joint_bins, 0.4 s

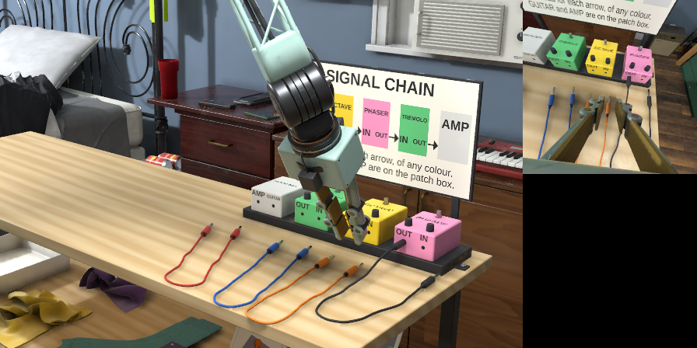R joints -29 48 105 -109 -31 53, 685 557 101, -3 54 -84, 100 6 0, 28. Torso joints 155. Camera 1455 -648 640, -61 74 -29, 77 64 1

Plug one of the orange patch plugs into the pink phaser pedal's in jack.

128 130 128 130 128 125 41 128
